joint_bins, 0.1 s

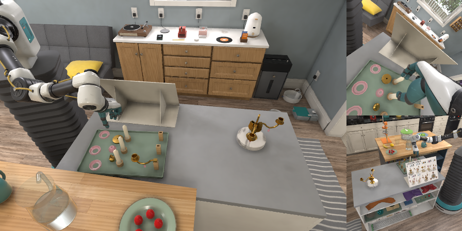R joints 37 54 63 78 -105 -76, 427 -545 196, -6 -4 -100, 43 90 -6, 43, tips 15 18 124, 24 76 126, 6 75 125, -10 40 66, -22 39 60. Torso joints 462. Base. Camera 560 -1226 798, 16 72 -68, 97 -25 -3

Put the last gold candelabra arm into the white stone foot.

125 131 128 131 137 136 114 128 128 128 128 128 128 128 128 128 128 128 128 128 128 128 128 128 128 128
